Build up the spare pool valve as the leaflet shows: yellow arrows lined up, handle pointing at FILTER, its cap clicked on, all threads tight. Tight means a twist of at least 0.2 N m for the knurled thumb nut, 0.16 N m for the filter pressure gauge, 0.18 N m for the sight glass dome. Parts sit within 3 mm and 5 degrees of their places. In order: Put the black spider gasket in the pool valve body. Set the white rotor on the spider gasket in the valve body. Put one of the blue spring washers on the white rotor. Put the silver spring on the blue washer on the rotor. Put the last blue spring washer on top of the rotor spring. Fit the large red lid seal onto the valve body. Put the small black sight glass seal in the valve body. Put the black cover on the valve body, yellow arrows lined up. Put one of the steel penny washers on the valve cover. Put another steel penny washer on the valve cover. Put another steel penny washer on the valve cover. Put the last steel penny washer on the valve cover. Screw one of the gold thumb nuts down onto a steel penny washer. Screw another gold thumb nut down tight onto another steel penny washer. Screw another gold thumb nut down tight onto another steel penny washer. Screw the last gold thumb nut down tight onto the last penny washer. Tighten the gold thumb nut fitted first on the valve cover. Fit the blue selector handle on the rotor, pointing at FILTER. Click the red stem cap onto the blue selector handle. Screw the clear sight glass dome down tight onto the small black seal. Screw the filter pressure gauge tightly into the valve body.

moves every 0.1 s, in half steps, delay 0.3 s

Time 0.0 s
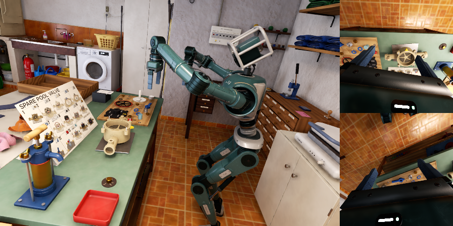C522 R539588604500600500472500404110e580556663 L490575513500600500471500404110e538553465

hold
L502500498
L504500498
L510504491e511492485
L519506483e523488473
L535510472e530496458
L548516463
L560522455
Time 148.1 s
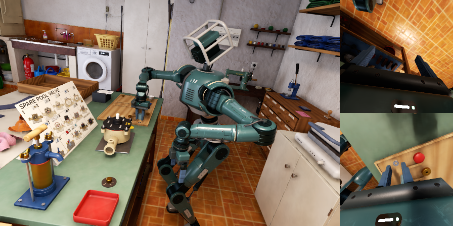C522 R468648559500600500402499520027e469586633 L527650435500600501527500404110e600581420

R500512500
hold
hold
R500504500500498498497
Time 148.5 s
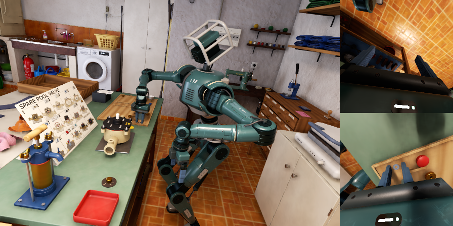C522 R468653559499600499402499520027e470589633 L527650435500600501527500404110e600581420

hold
R502504498500500500497
hold
R502504500500500498497
hold
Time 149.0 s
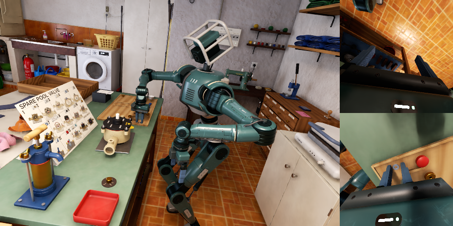C522 R468653559500600500402500519024e470589633 L527650436500600501527500404110e600581420

R500504500500500500497
hold
R502504500500500498497
hold
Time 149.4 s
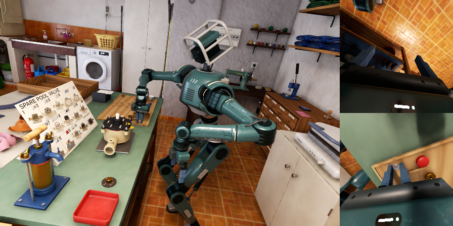C522 R468653558500600500402500519019e470589633 L527650435500600501527501404110e600581420

R502504500500500500497
hold
R502504502500500500497
hold
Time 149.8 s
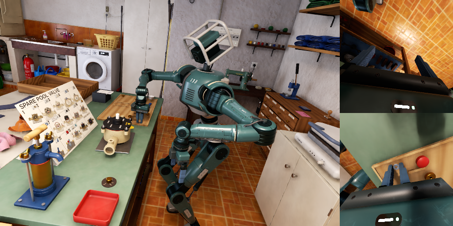C522 R468653558500600500402500519016e470589633 L527650435500600501527500404110e600581420

R500500502
R500494502
R500476500
R500454500
R500434500
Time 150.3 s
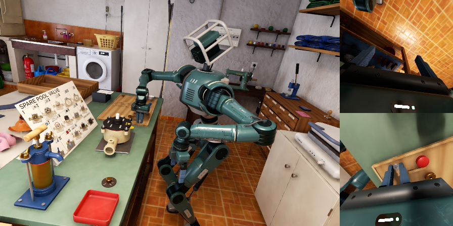C522 R468653558499600500402499519016e470589633 L527650435500600501527500404110e600581420

R500424496
R497418484
R494418470
R489420442
